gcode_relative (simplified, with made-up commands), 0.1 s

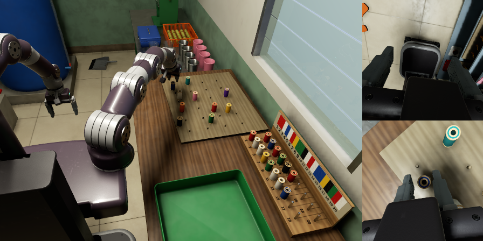R 671 -500 94, 44 -23 -87, -45 -89 0, 34. L 515 51 55, 0 0 -100, 0 -100 0, 94. Base. Camera -461 -263 862, 71 -18 -68, -21 -98 5

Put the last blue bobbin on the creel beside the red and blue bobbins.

T1 G91 G1 X-0.1 Y0.2 Z-8.6
